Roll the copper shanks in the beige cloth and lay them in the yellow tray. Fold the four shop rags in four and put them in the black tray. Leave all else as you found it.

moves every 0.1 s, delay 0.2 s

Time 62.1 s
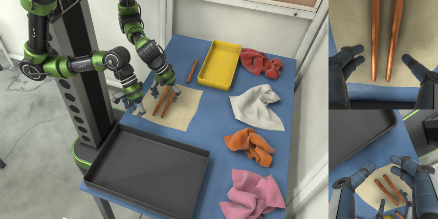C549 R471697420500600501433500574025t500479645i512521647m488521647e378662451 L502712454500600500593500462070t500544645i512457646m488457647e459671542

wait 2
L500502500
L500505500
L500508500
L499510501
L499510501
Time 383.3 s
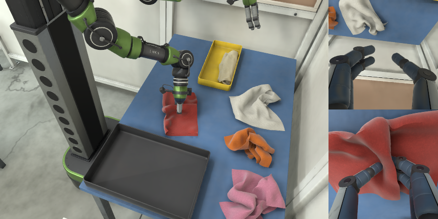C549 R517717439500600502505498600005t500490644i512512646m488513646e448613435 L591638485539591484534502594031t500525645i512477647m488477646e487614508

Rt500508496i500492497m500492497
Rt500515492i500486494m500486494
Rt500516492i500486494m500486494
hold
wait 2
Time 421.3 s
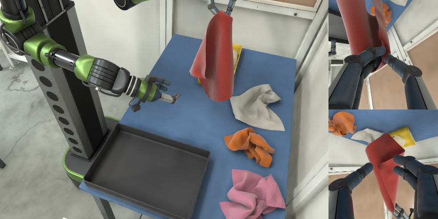C549 R506652404565555552438500578035t500474645i512526646m488525646e385620436 L548606441530580449595472511000t500505646i512496646m488495648e464621511

R506496505501498498500m500504501 L504499500499512500500
R506496504501498498500t500497501 L504499500500512500500
R506496504 L504499500500512500500
R506496504501498499500 L504499500500512499500
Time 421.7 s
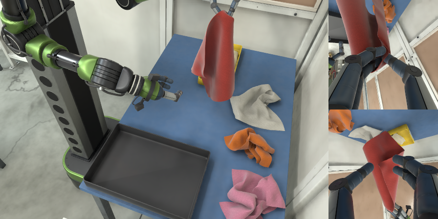C549 R508651406565554554436500577035t500473645i512525647m488525646e387621435 L550606441523580445596472499000t500505646i512496646m488495648e466621511

R506496505501498499500 L504499500500511499500
R506496505502498499500 L504499500500511500500
R506496505501498499500 L504499500500512500500
R506496505501498498500 L504499500499512500500
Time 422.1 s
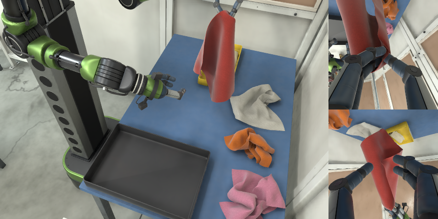C549 R510650407564552556435500576036t500473645i512526647m488526646e388621433 L551606441516580442595471486000t500505646i512497646m488495648e469621511

R507496505501498498500 L504499500499512500500
R506496505501498498500 L504499500499512500500
R506496505501498499500 L504499500500512500500
R506496505501498499500 L504499499500512500500
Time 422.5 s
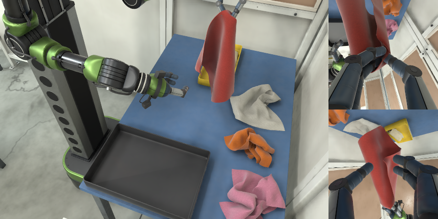C549 R513648408564550558433500574036t500473645i512526647m488526646e390622432 L553606440508580441592472474000t500505646i512497646m488495648e473620511

R506496505501498499500 L504499500500511500500
R506496504501498499500 L503499500500512500500
R506496504501498499500 L503499500500511500500
R505496504501498499500 L503499500500510500500
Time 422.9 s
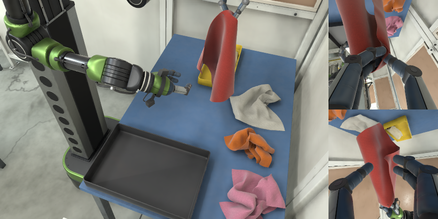C549 R515647410563549560431500573036t500473645i512526647m488526646e391622431 L554606440500580440588472462000t500505646i512497646m488495648e477618510

R504497503 L502499500500508500500
R502498502501499499500 L501499500
hold
hold
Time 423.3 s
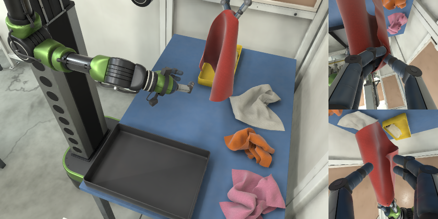C549 R517646411562548562430500571036t500473645i512526647m488526646e393622430 L556605440493580441583472452000t500505646i512497646m488495648e481617510

hold
hold
hold
hold
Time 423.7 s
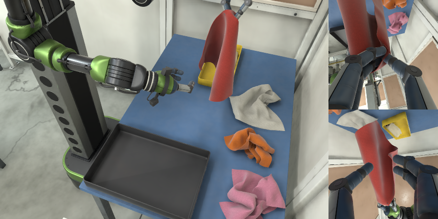C549 R517646411562547562430499571036t500473645i512526647m488526646e393622429 L556606440492580441583472451000t500505646i512497646m488495648e481617510

R499499501
hold
hold
hold
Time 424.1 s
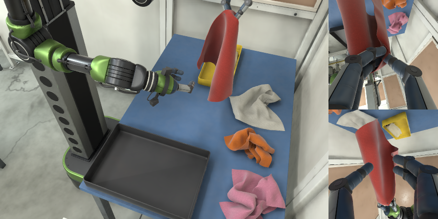C549 R517646411562547562430499571036t500473645i512526647m488526646e393622429 L556606440492580441583472451000t500505646i512497646m488495648e481617510

hold
hold
hold
hold
hold
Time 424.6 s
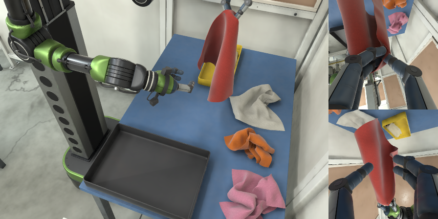C549 R517646411562547562430500571036t500473645i512526647m488526646e393622429 L556606440492580441583472451000t500505646i512497646m488495648e481617510

hold
hold
hold
hold
hold
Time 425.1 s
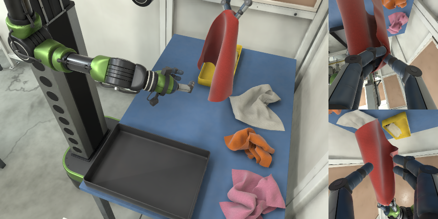C549 R517646411562547562430500571036t500473645i512526647m488526646e393622429 L556606440492580441583472451000t500505646i512497646m488495648e481617510

hold
hold
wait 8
R502500504
R505501509500499499500t500504499i500497499m500497499
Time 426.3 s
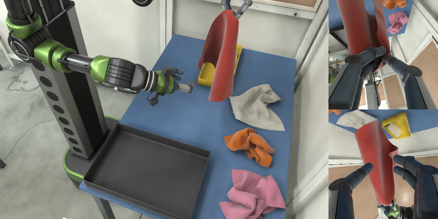C549 R517646411562547562430500571036t500473645i512526647m488526646e393622429 L556606440492580441583472451000t500505646i512497646m488495648e481617510

R509502515500498499500t500502500i500498500m500498500
R512503520501497499500t500503499i500497499m500497499
R514504523501497498500t500499500i500501500m500501500
R515505525501497498500i500500501m500500501
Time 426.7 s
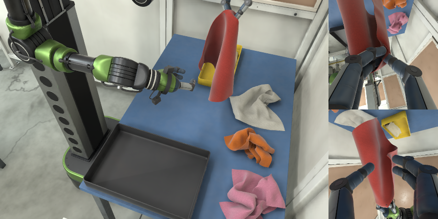C549 R519647414562547563429500570032t500475645i512524646m488524646e394623429 L556606440492580441583472451000t500505646i512497646m488495648e481617510

R515505526501497498500t500499501i500501501m500501501
R514504526501497499500
R513504526501498499500
R512504527
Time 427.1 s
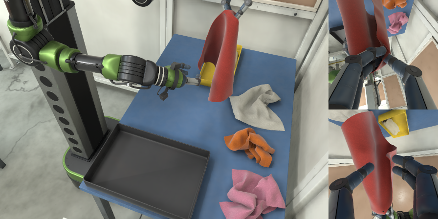C549 R524648422561545566426500568033t500474645i512525647m488524647e395623426 L556606440492580441583472451000t500505646i512497646m488495648e481617510

R511504528
R511503527
R509503524
R507502519
